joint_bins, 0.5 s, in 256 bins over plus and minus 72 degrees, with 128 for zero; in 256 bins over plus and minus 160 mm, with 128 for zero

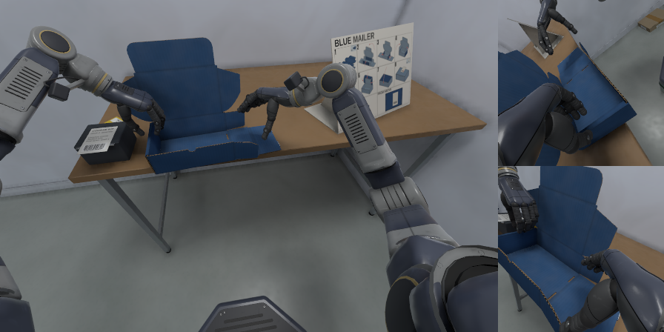R joints 35 66 -44 86 76 -75 12, 576 -90 912, -2 50 -87, 87 44 23, 96, tips 15 -12 123, 21 106 124, 4 106 126, -12 107 122, -28 104 102. L joints 34 95 -72 45 117 -94 -70, 594 208 899, 1 0 -100, -6 100 0, 26, tips 15 -26 124, 21 -68 126, 4 -68 126, -12 -68 121, -27 -69 109. Torso joints 381. Base. Head -8 48. Camera 112 -11 1241, 66 -10 -74, -14 -99 0

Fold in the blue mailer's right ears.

128 128 128 128 128 128 128 255 128 128 128 128 128 128 128 128 128 128 128 128 128 128 128 147 126 130 167 122 162 167 69 128 128 128 128 128 128 128 128 128 128 128 128 128 128 128 127 128 128 128 128 128
